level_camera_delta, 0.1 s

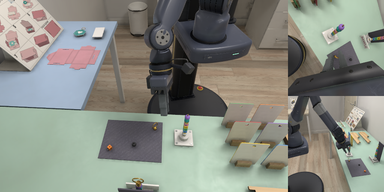R 46 474 388, 8 89 -45, -26 -42 -87, 18. Camera 566, -3 72 69, 100 4 0

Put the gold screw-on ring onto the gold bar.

R488510497510465511500
